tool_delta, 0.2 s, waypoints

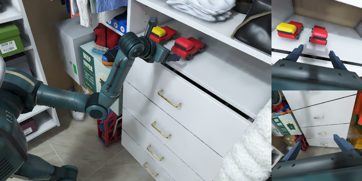R -46 777 257, 47 25 85, 87 0 -49, 110. L 146 417 653, 66 45 60, 67 1 -74, 88. Camera 1508, 5 69 72, 100 -7 0

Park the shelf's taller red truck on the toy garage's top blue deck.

R500500500 L505496503502500497500
